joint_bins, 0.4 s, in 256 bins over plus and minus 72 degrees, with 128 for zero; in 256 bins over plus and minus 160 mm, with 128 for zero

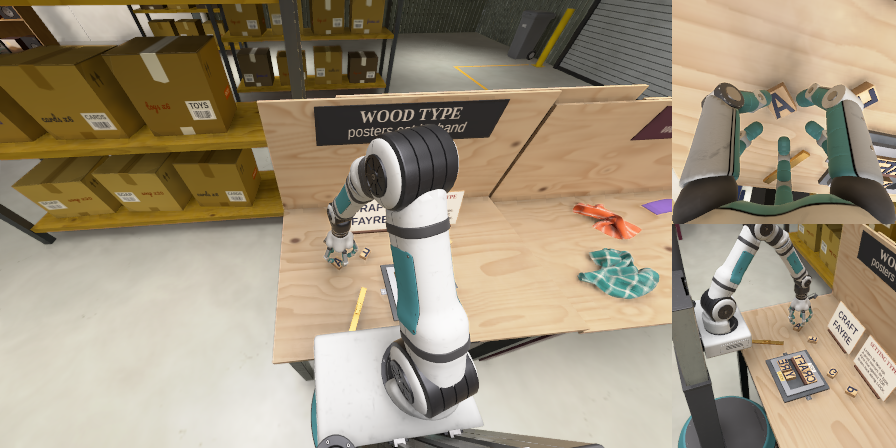R joints -14 29 120 0 31 146, 495 110 69, 0 0 -100, -66 -75 0, 59, tips 0 -37 147, 35 -11 146, 22 30 147, -22 31 147, -35 -11 146. Torso joints 743. Base. Camera 19 179 835, 64 -7 -77, -11 -99 0

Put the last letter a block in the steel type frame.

128 128 128 128 128 128 201 128 96 130 173 113 125 146 153 130 110 152 130 83 113 124 128 128 128 128
